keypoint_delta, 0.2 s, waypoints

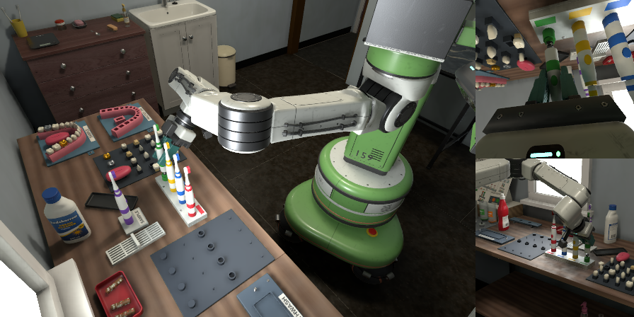R -221 604 643, -57 71 -41, 58 -1 -81, 24. Camera 711, 1 68 73, 100 -1 0

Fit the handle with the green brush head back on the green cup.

R500501500513500480486500519
